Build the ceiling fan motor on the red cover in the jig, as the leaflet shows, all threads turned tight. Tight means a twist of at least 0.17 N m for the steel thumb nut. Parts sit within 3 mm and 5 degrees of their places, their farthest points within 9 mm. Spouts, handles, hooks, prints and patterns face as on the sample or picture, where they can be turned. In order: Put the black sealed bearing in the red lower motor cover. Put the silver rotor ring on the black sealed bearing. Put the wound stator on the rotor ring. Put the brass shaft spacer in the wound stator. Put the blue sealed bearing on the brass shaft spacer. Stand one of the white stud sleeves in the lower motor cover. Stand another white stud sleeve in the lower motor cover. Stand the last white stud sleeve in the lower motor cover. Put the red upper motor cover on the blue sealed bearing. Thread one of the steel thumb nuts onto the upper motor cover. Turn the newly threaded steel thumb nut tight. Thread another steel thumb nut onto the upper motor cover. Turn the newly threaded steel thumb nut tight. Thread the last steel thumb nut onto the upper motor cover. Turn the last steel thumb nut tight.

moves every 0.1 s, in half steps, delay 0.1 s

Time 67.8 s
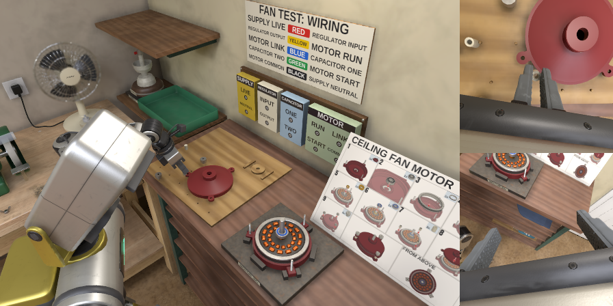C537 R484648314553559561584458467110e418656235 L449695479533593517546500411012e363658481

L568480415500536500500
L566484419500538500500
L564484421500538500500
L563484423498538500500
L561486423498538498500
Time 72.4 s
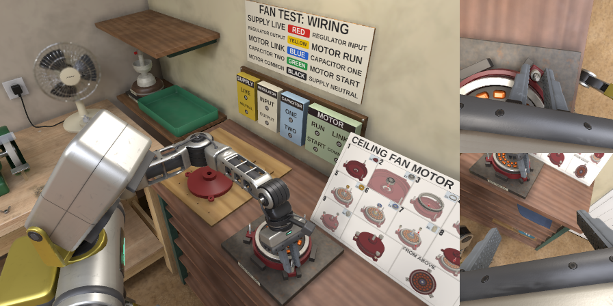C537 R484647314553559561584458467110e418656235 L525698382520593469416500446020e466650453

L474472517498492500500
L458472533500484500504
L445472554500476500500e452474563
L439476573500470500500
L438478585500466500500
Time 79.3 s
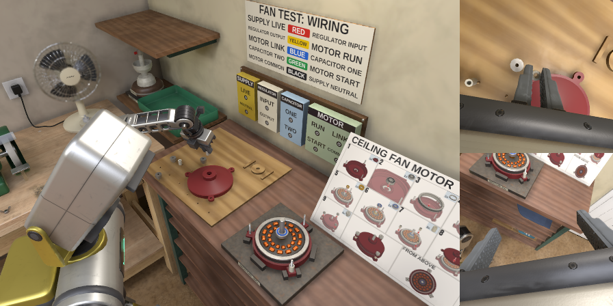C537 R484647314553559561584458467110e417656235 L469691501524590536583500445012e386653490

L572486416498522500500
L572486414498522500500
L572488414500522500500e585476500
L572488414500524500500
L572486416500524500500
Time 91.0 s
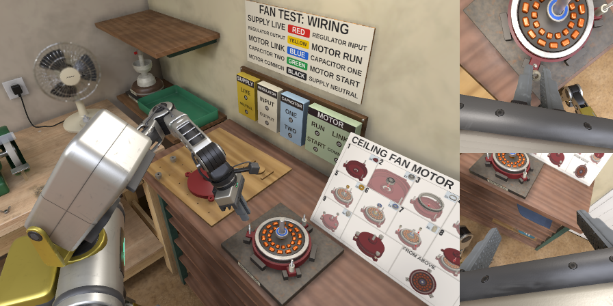C537 R484647314553559561584458467110e417656235 L498684414537593492479500402013e439639479

hold
hold
L508506499
L517512496
L514516498
L508520499
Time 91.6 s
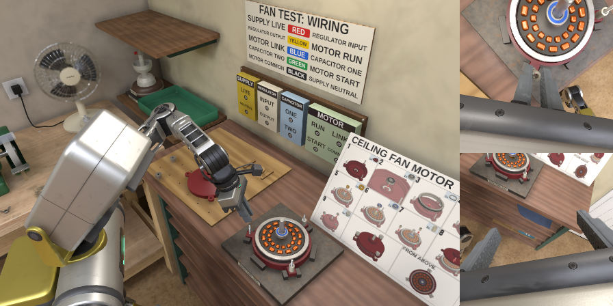C537 R484647314553559561584458467110e417656235 L500686414537593492479500402013e441640478

L502524500
L500528500
L500536500
L500546500
L500540500
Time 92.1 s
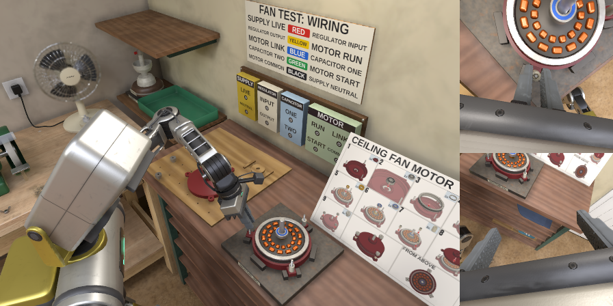C537 R484647314553559561584458467110e417656235 L500695414537593492479500402013e441644479

L498528500
L500514500
hold
L500502500
hold
L500502500500500500510
L500502500500500500507
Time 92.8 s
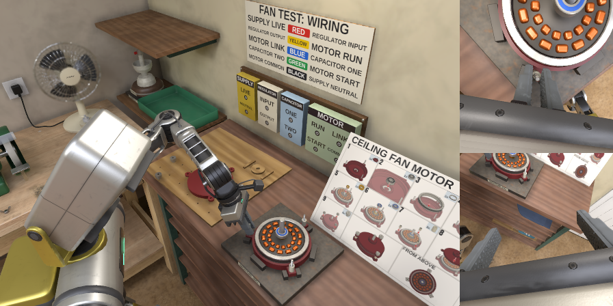C537 R484647314553559561584458467110e417656235 L500698414537593492479500402013e441646479

hold
hold
L500496500
L496488502
L490480503
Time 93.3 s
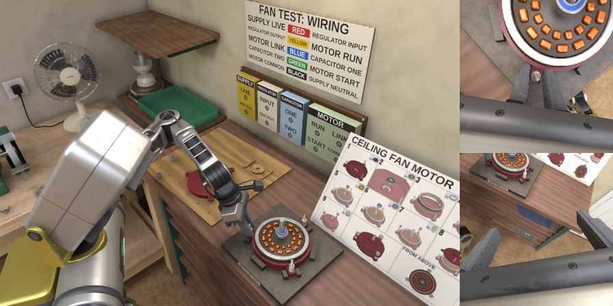C537 R484647314553559561584458467110e417656235 L500698414537593492479500402020e441645479

L480478512500498500500
L471480525500494502540
L460482550500490502540
L451484573500486502527
L447486588500482502500e401504539
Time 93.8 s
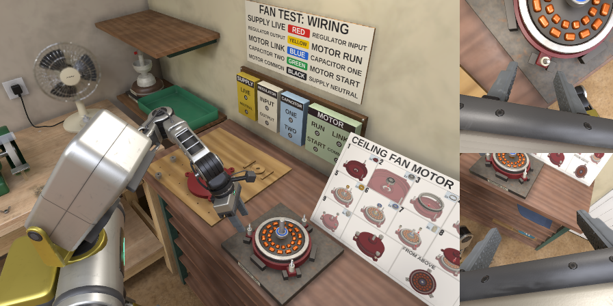C537 R484647314553559561584458467110e417656235 L493693422537593494484500401065e429645485

L447488594500480502500e396506530
L448490597502480504500
L448492599502478504500
L452492601500476502500
L452492601500478502500
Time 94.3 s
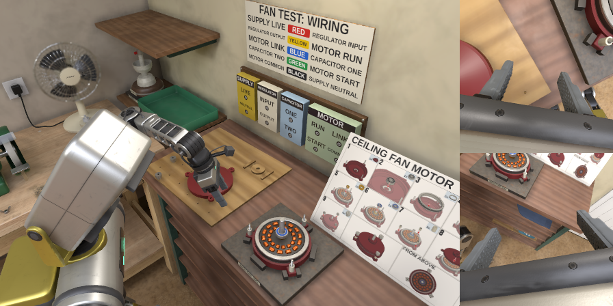C537 R484647314553559561584458467110e417656235 L479690448535594501503500400065e400649491

L452496601502478504500
L454498599502480504500
L457502592500482502500
L464506580500486502500
L477510560500490502500
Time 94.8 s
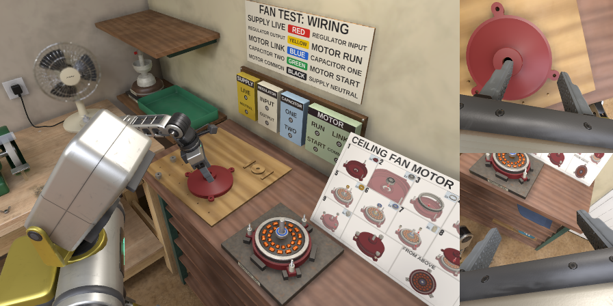C537 R484647314553559561584458467110e417656235 L466689473533594507522499402065e380654488

L490512537502494502500
L496510518
hold
hold
hold
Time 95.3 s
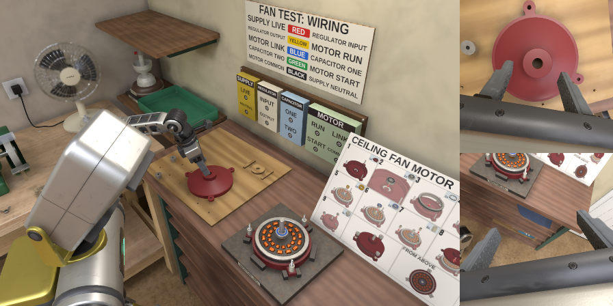C537 R484647314553559561584458467110e417656235 L464691481531595508525500403065e377655487

L504510498
L508522499
L512534501
L514538502
L512534501
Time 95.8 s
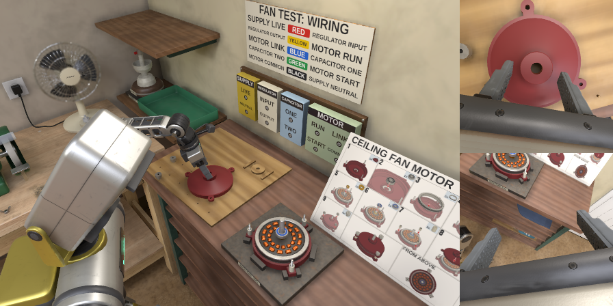C537 R484647314553559561584458467110e417656235 L466698481531595509525500403065e379655488

L508524501
L504512502
L502504500
hold
hold
L500500500500500500460
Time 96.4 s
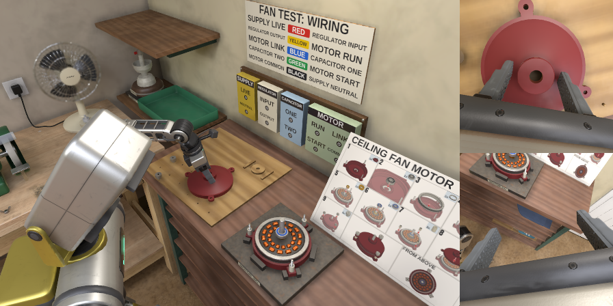C537 R484647314553559561584458467110e417656235 L468701481531595509525500403065e379654488

L500500500500500500460
L500500500500500500460
L500500500500500500490
L500498500500500500490
L500488500500500500490
L502478496
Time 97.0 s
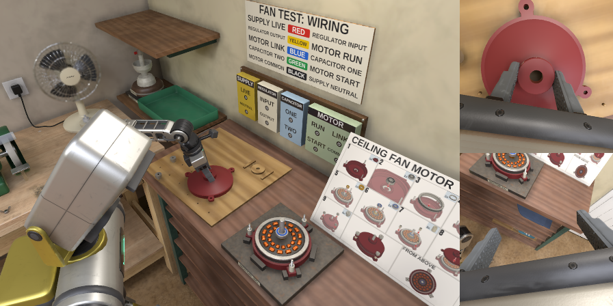C537 R484647314553559561584458467110e417656235 L467701481531595509525500403048e379654488

L512470483
L524464467500498500500
L541458446
L550454431
Re500500498 L555450422500498498500e592470509
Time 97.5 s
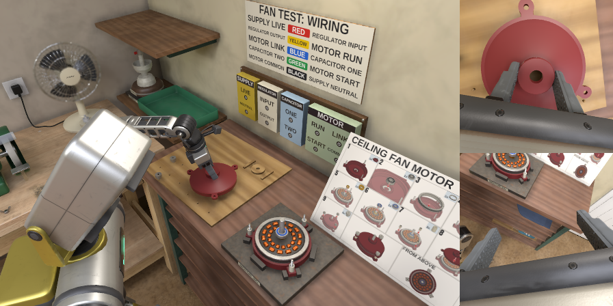C537 R484647314553559561584458467110e417656235 L474692472531595509526501403048e392652491

L560450420e597458501
L560452418500498500500e606458492
L560454416498498500500e605462484
L560456416498498500500e602456474
L560454418500498500500e599456465
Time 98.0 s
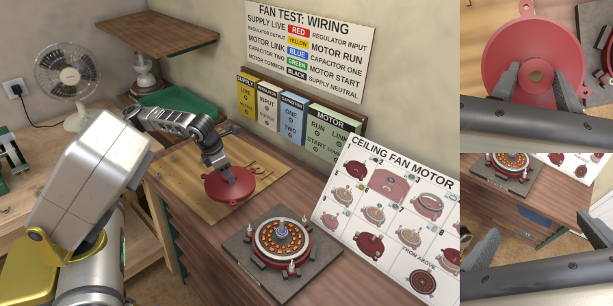C537 R484647314553559560584458467110e418656235 L490679450531595509528500404048e420641488

L560458416500498500500e598460455
L562458415500498498500e593462448
L562460415500498498500e588462440
L562462415500498498500e580464433
L562468415500498500500e575468426
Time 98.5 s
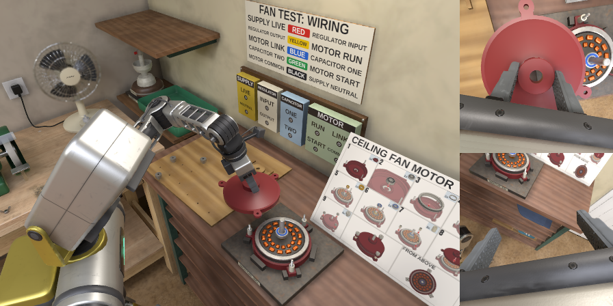C537 R484647314553559561584458467110e418656235 L506668428531595510530500405048e444630473

L562472415500498500500
L555484422
L546496435498498498500
L531510457
L517518478
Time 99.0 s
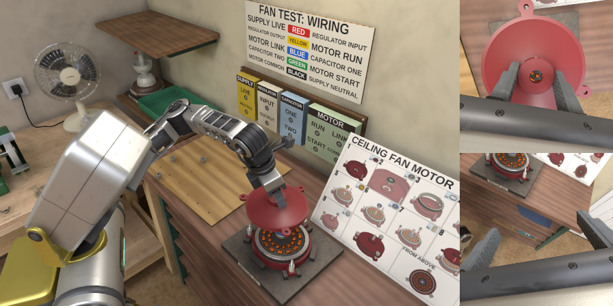C537 R484647314553559561584458467110e418656235 L521664408530595510532500405048e459626455

L507514493
hold
hold
hold
L500514500
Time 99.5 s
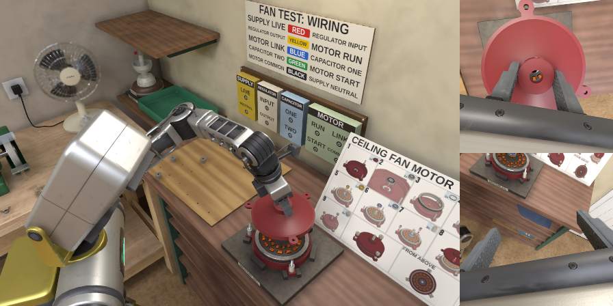C537 R484647314553559561584458467110e418656235 L522666406531595510532500405048e460627455

L500528500
L500542500
L500546500
L498542500
L498534500
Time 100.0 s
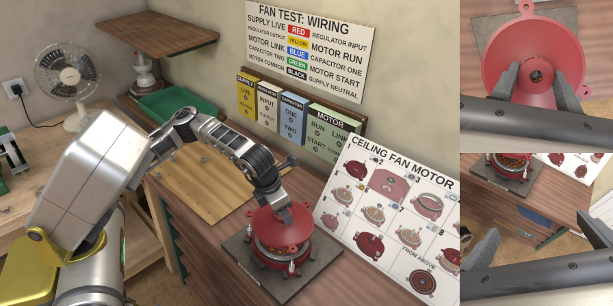C537 R484647314553559561584458467110e418656235 L522677406531595510532500405048e460632456

L500530500
L500528500
L500526500
L500524500
L500524500
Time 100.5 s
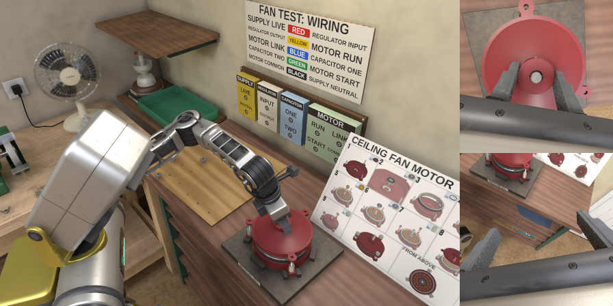C537 R484647314553559561584458467110e418656235 L522685406531595510532500405048e461636457

L498526500
L498526498
L500524500500500502500
L500522500500500502500
L498526500
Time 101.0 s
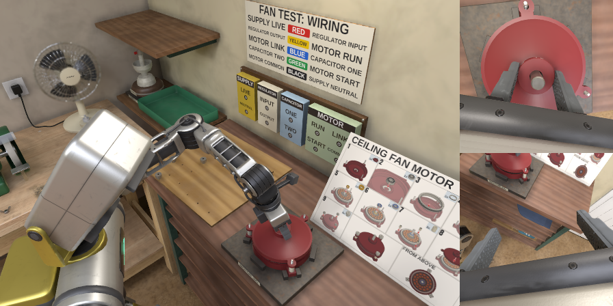C537 R484647314553559561584458467110e418656235 L522690406531595511533500405048e462638457

L498530500500500504500
L498536500497500506500
L498544500
L498552500497500508500
L498554500
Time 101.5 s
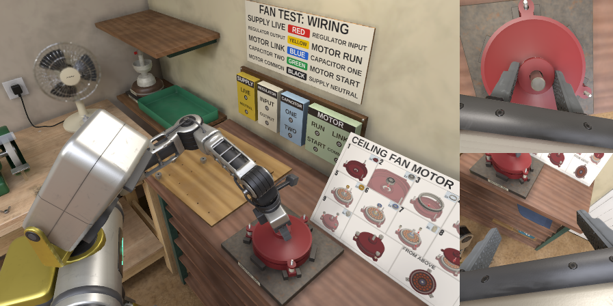C537 R483647314554559561584458467110e418656235 L522690406531594511533500405048e462639457

hold
hold
L498536500497500506500
L500518500500500504500
L500508500500500502500
L500502500e498492500
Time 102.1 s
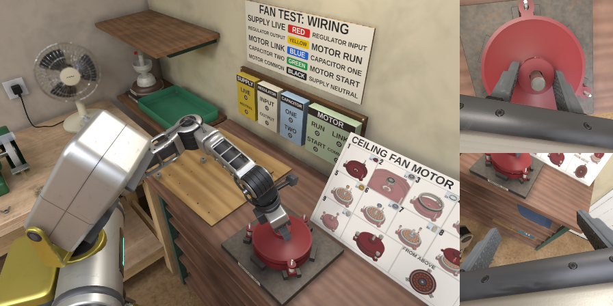C537 R484648314553559561584458467110e418656235 L522690406531594511533500406048e462639458

L500500500
L500500500500500500512
hold
hold
hold
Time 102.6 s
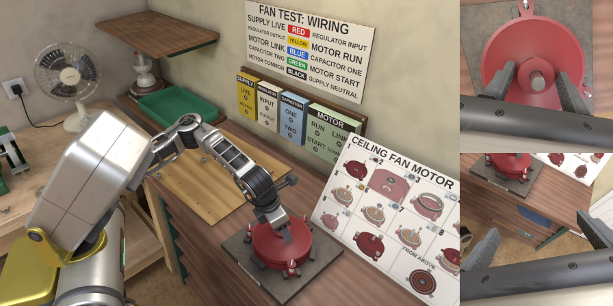C537 R484647314553559561584458467110e418656235 L522690406531594511533500406060e461638458

L500498500
L496488498
L490474497
L480468496
L468472500500496502500
L449476520500490504500
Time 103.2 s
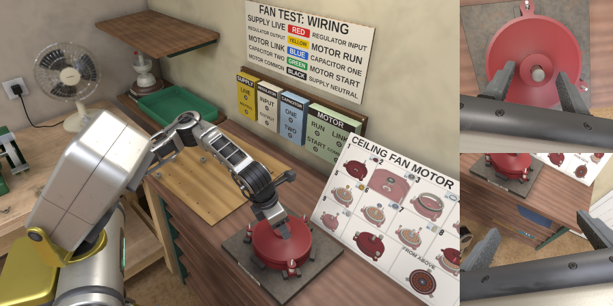C537 R484647314553559561584458467110e418656235 L519685405531594511533500406060e460635458

L433482542498484504474
L424490564497482506500
L421496575497480506500
L422500582497476508500
L424502584497474508500
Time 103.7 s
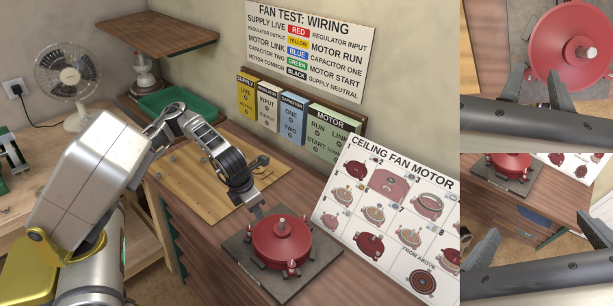C537 R484647314553559561584458467110e418656235 L500682420525596513547500412034e445635474

L428504586497474508500e417512557
L427508588495472507500e407514554
L429508588495472507500
L429510588495472507500
L431510589495470507500
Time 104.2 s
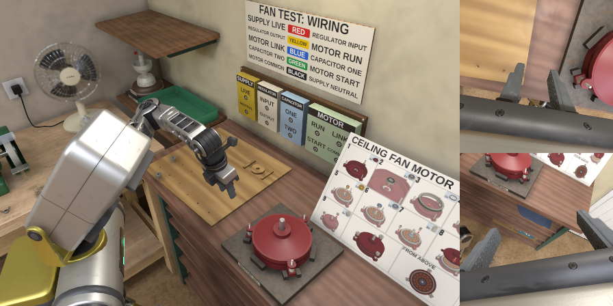C537 R484647314553559561584458467110e418656235 L481683443516598514568500427034e420640488

L433510589493470507500
L433510589493470505500
L433512589493472505500
L433512589495472505500
L435512589493470505500
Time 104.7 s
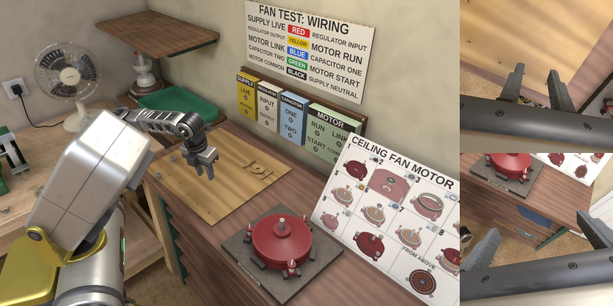C537 R484647314553559561584458467110e418656235 L463686467507599511585499448034e393650491

L435512589493472505500
L435514589494472503500
L437514587494474503500e436528480
L437514587494476503500e448526482
Re498498500 L437516587496476504500e454526481
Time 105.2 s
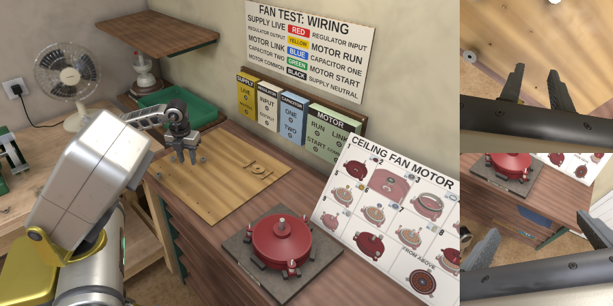C537 R484647314553559561584458467110e418656235 L445690491502600505596499471034e375658486

L437518587496476502500e464510484
L444518582496480502500e466502484
L451520571496484502500
L468518551498490500500
L478518532500494500500
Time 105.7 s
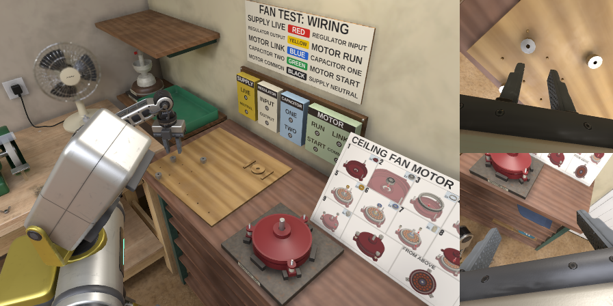C537 R484647314553559561584458467110e417656235 L431695512500600500599500489034e367659483

L490510515
L498502504500498500500
hold
hold
hold
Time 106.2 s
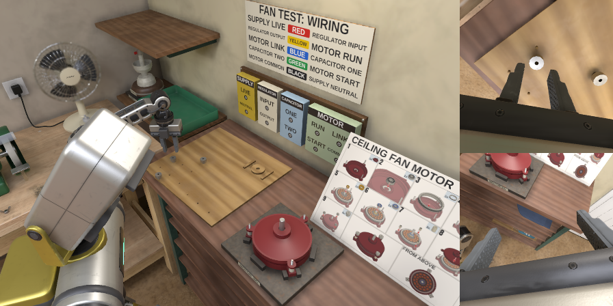C537 R484647314553559561584458467110e417656235 L429696514500600500600500491034e366659483

hold
L500512500
L500526500
L500538500
L500542500
L500536500
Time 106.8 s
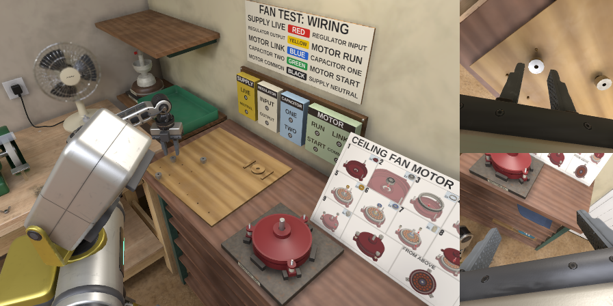C537 R484647314553559561584458467110e417656235 L429702514500600500600500491034e365659482

L500526500
L500514500
hold
hold
L500500500500500500466
hold
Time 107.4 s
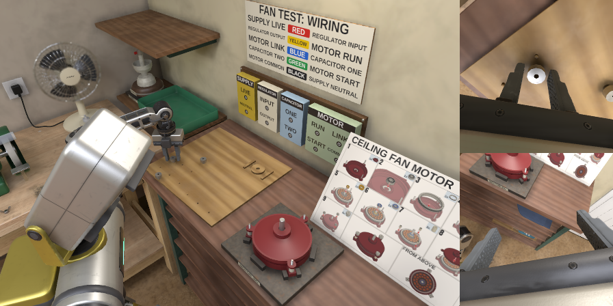C537 R484647314553559561584458467110e417656235 L429707514500600500600500491034e365659482

hold
hold
L500498500
L502488498
L505476495
L514468480
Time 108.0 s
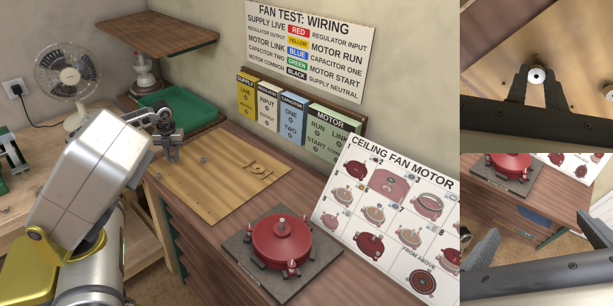C537 R484647314553559561584458467110e417656235 L429705514500600500600500491023e365659482

L526466463500498500500
L543466441500496500500e525498513
L553468426500496500500e532498516
L560470418500496500500e540494519
L560474416500496500500
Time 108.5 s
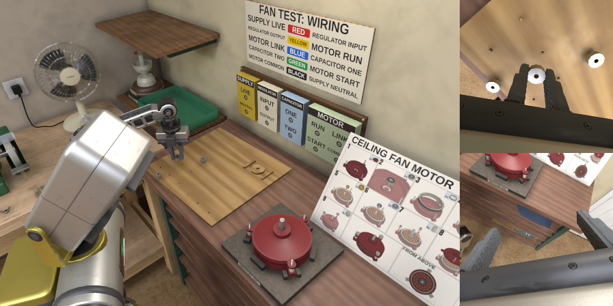C537 R484647314553559561584458467110e418656235 L439696500500600501600500494023e372658485

L561478412498496500500
L563480413498494500500
L562480415498494500500
L562480415500494500500
L563482413500494500500
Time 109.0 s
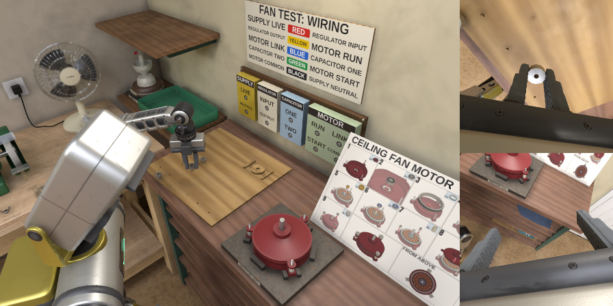C537 R484647314553559561584458467110e418656235 L455691477500600500600500498023e389652490

L563484413498494500500
L563484413498494500500e591470501
L560484414500494500500e593464493
L562484415500494500500
L563486413500494498500
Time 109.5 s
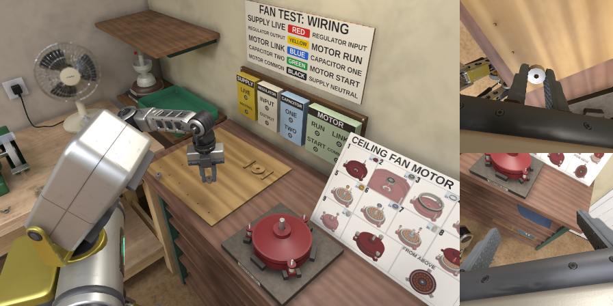C537 R484647314553559561584458467110e417656235 L472686454499600501600501504023e414644490

L563488413498494498500
L563488413498494500500
L563488413500494500500e592470452
L563488413500496498500
L563488413500496498500
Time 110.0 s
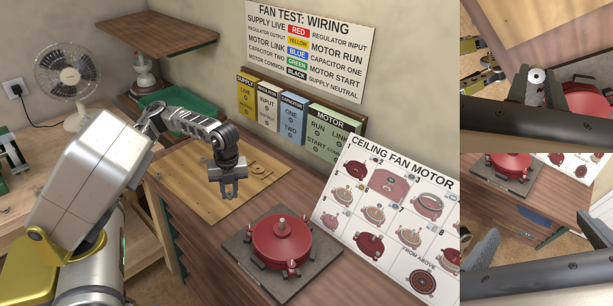C537 R484647314553559560584458467110e417656235 L489683430500600501600500509023e440636478

L563490413498494500500
L563492413498494500500
L563492413500494498500
L563494413500496498500
L563496413500496500500
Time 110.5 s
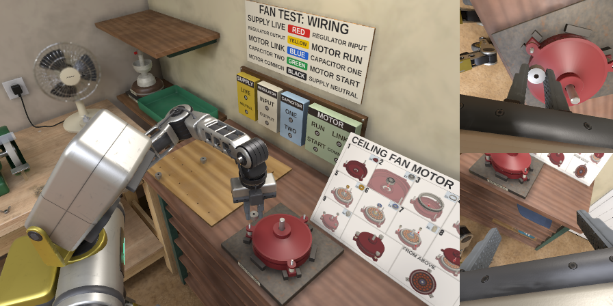C537 R484647314553559560584458467110e418656235 L506680406500600500599500514023e460633458

L562500415500496500500
L562504415500496498500
L557510422500496498500
L550516435
L533522458500498498500
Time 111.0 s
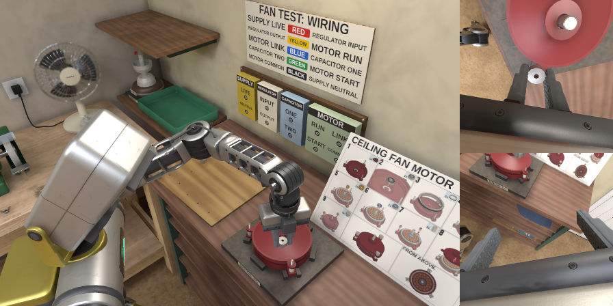C537 R484647314553559560584458467110e418656235 L522681384499600500598501518023e471634432

L519522478
L509514493
hold
L500500500
hold
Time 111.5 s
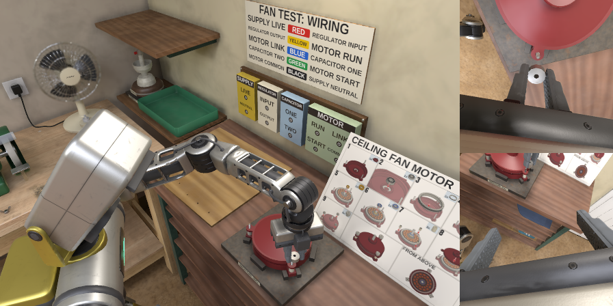C537 R484647314553559561584458467110e417656235 L525685379500600500598500519023e473636428

L500500502
L499504510
L496508518
L496512518
L499516510
L500520504
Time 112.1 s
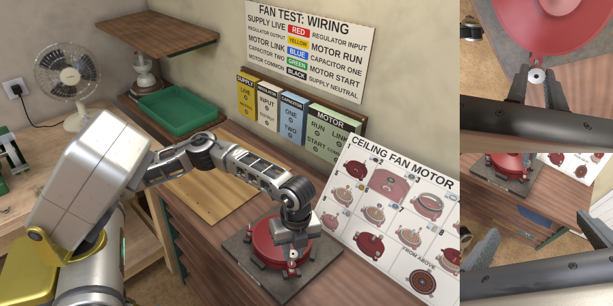C537 R484647314553559561584458467110e417656235 L525687382500600500598500519023e472637432

L500520500
L500518500
L500516500
L500510500
hold
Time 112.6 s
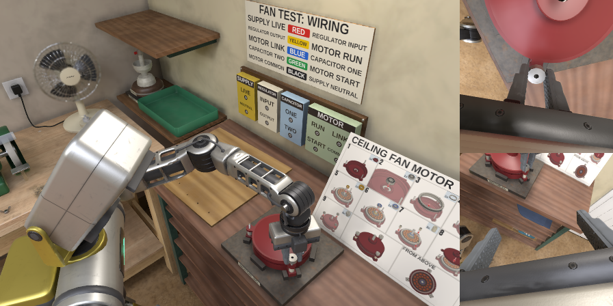C537 R484647314553559561584458467110e417656235 L525692382500600500598500519023e473639432

hold
L500500500500542500500
L500500500500586500500
L500500500500604500500
L500500500500606500500
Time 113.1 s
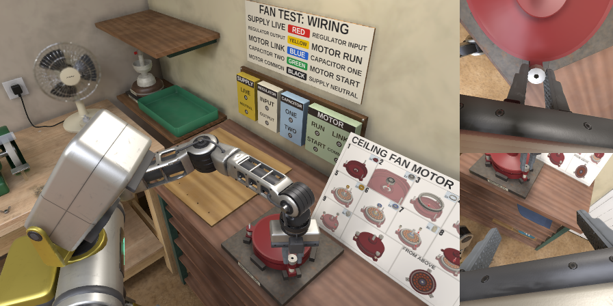C537 R484647314553559561584458467110e417656235 L525692382500600500598500479023e473640432

L500500500500606500500
L500500500500606500500
L500500500500606500500
L500500500500606500500
L500500500500606500500
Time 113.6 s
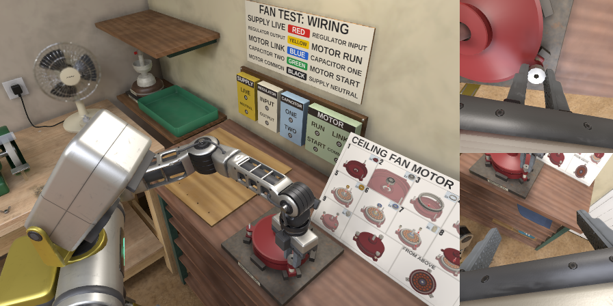C537 R484647314553559561584458467110e417656235 L525692382500600500537500407023e473642433

L500500500500606500500
L500500500500606500500
L500502500502606500500
L500502500502606500500
L500502500500606500500
